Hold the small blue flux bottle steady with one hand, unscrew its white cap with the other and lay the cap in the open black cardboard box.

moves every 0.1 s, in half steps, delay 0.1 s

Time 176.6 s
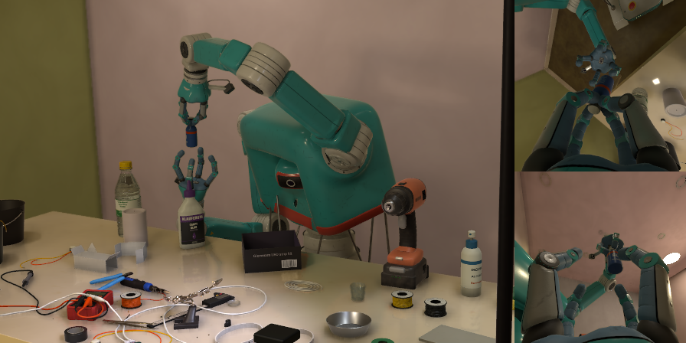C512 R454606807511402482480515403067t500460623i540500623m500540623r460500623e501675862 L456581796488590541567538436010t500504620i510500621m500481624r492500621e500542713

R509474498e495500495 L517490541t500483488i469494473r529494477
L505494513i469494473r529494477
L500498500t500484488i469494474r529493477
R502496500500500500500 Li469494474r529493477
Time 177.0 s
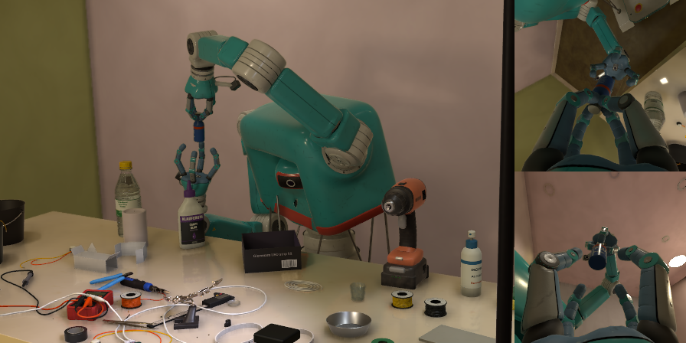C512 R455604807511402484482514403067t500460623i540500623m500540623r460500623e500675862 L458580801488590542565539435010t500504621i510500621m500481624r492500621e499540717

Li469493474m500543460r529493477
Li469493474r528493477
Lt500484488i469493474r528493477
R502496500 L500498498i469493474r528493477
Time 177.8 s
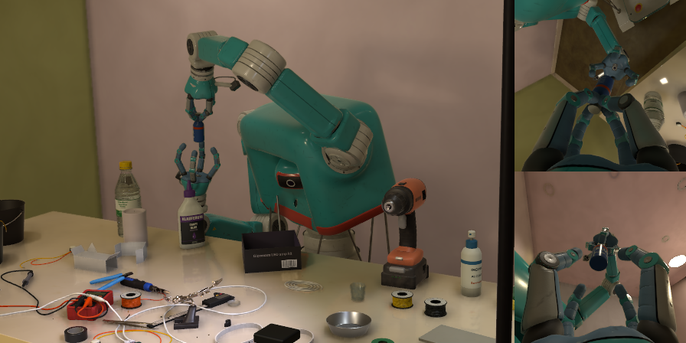C512 R455603807511402484482514403067t500460623i540500623m500540623r460500623e501675862 L458580801488590542566539435010t500505621i510500622m500481624r492500621e500541716

R502490500500500498500t500505500i495500500m500495500r505500500e499500506 Li469492474r528492478
R504476501499502494500e501500504 Li469492474r528492477
R506462499500502492500t500505500i495500500m500495500r505500500e505498497 Li469492474m500543458r528491477
R507456497499502494500t500506500i494500500m500495500r506500500e499500494 Li469492474r528491478
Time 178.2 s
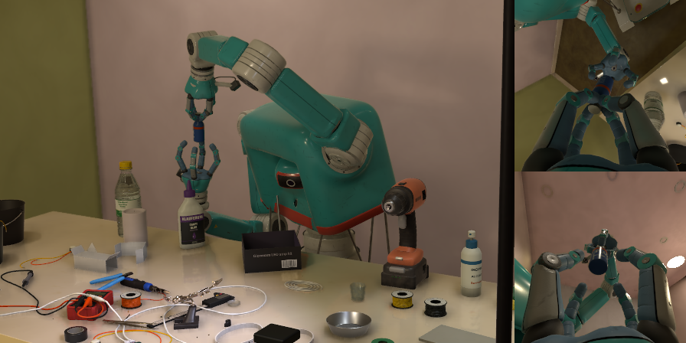C512 R455599806507402484482514403058t500464623i536500623m500536623r464500623e501675862 L458580801488590542565539435010t500505621i510500622m500481624r492500621e500541716

R507458497499500496500t500506500i494500500m500495500r506500500e491500496 Lt500485490i469491475r528491478
R505468497t500506500i494500500m500495500r506500500 Li469491475r528491478
R502478498t500506500i494500500m500495500r506500500 L502496500500500502500t500486490i469491475r528491478
Rt500506500i494500500m500495500r506500500 Li469491474r528491478
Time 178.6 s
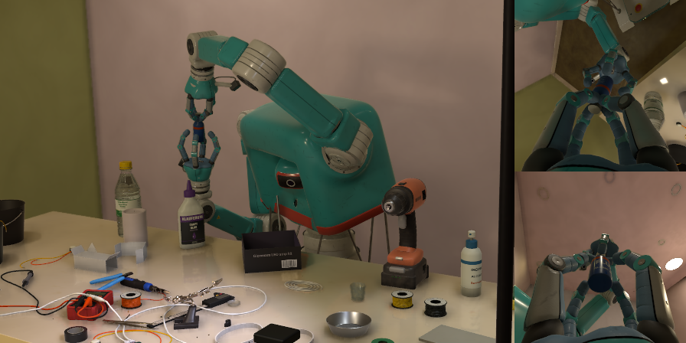C512 R456593806505401485482514403048t500470623i530500623m500531623r470500623e499675861 L458580801488590542565539435010t500505621i510500622m500481624r492500621e500541716

Rt500506500i494500500m500495500r506500500 Li469491474r528490478
Rt500506500i494500500m500495500r506500500 Li469491475r528491478
Rt500506500i494500500m500495500r506500500 Li469490475r528491478
Rt500506500i494500500m500495500r506500500 Li469490475r528491478
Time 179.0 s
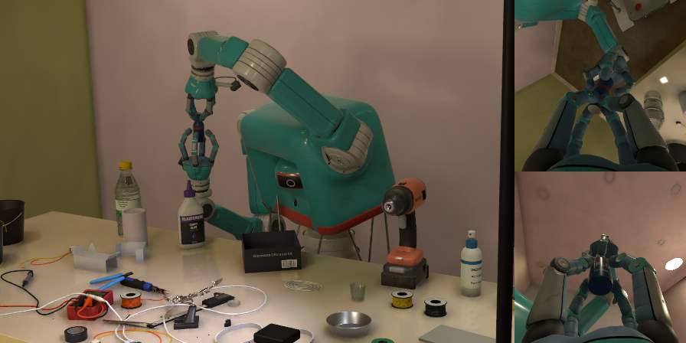C512 R456592806505401484482514403035t500478623i523500624m500526623r477500624e499675861 L458580801488590542565539435010t500505621i510500622m500481623r492500621e500540716

Rt500506500i494500500m500495500r506500500 Li469490475r528491478
Rt500506500i494500500m500495500r506500500 Li469490475r528491478
Rt500500499i499500500m500495500 Li469490475r528491478
Ri499500499m500494500r501500499 Li469490475r528491478
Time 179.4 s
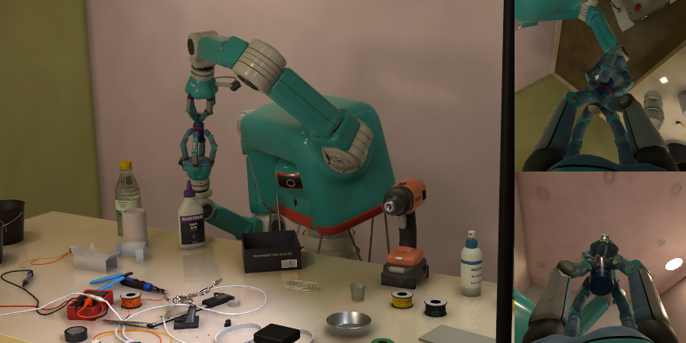C512 R456592806505401485482514403025t500482624i519500624m500521624r481500624e499675861 L458580801488590542565539435010t500505621i510500622m500481624r492500621e500540716

Rt500510496i486500494m500489496r513500494 Li469490475r528491478
Rt500518491i476500487m500481489r522500487 Li469490475r528491478
Rt500518492i476500487m500481489r523500488 Li469490475r528491478
Rm500480489r522500488 Li469490475r528491478
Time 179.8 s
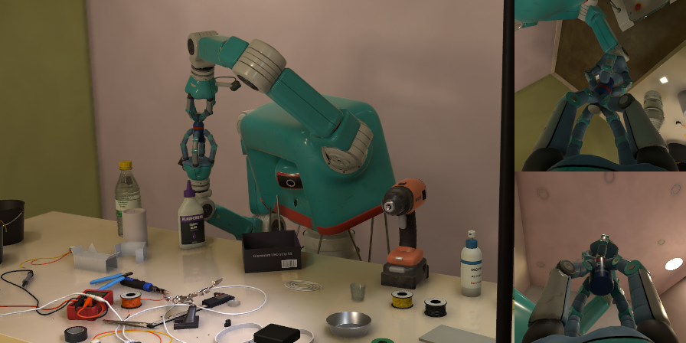C512 R456592806505401485482514403022t500483623i518500624m500519623r483500623e499675861 L458580801488590542565539435010t500505621i510500622m500481624r492500621e500540716

Rm500480489r523500488 Li469490475r528491478
Rt500517491i476500486r523500487 Li469490475r528491478
Rm500479488 Li469490475r528491478
Ri475499486r524499486 Li469490475r528491478
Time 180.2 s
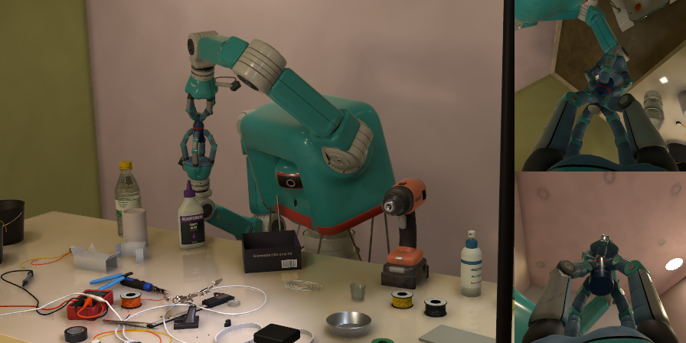C512 R456592806505401485482514403022t500483623i518500623m500519623r483500623e499675861 L458580801488590542565539435010t500505621i510500622m500481624r492500621e500540716

R502496502506500501500t500518490i475499485m500478487 Lt500493495i482494488m500527483r516497490
R501496506514502503500i474499485m500477487r525499485e502502517 Lt500499500i499500500m500501500r501500500
R499494512523502505500t500519490i474499485r526499485e502504527 L502498502t500501500i501500500m500499500r499500500
R498492516529502507500i473499484m500476486r526499484e493506539 Lt500502500i502500500m500498500r498500500
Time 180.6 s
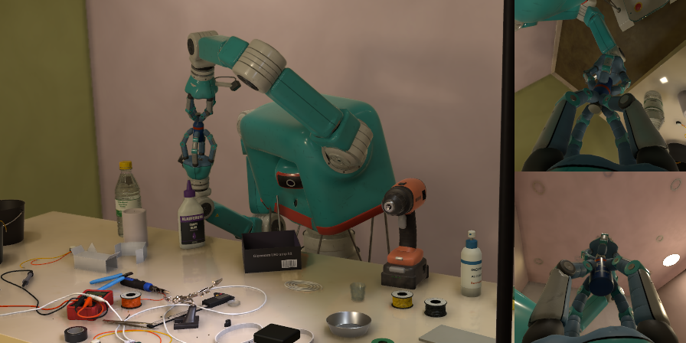C512 R456592806506403478481521404022t500484623i518500623m500519623r483500623e499675862 L458580801488590542565539435013t500506622i512500623m500480624r490500622e500540716

R496490516529502507500i473499484r527499484e484506542 L499496504500504502500t500503499i503500499m500497499r498500499
R499490512523500505500t500520489i472499483m500475485r527499483e487502530 L497490505499510504500t500511500i508500500m500493499r492500500
R500494508516500504500i472499483r527499483e494500519 L497488505499510504500t500520501i519500500m500485499r481500500
Rt500520488i471499482m500474484r528499482e498500508 L499492504i515500501m500490500r480500500
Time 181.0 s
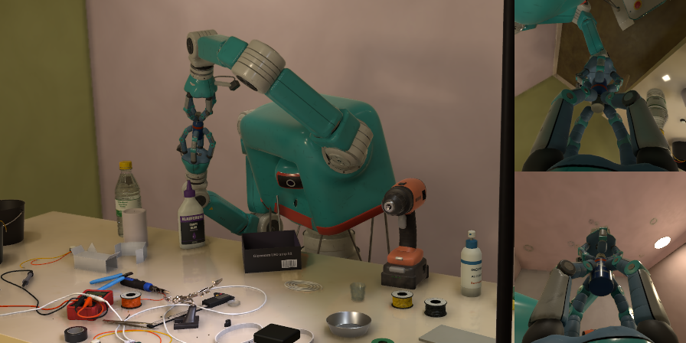C512 R455591809511410458479539410021t500484623i518500623m500519623r483500623e497676871 L457579802488590542561540432030t500517622i519500622m500473623r482500622e499541717

Rt500521488i471499482r528499482 Lt500512501i510500501m500496500r488500501
R502496500500500500500i471499481m500473483r529499481 Lm500502500r496500501
Ri470499481r529499481
Ri470499481r529499481 Lt500501500
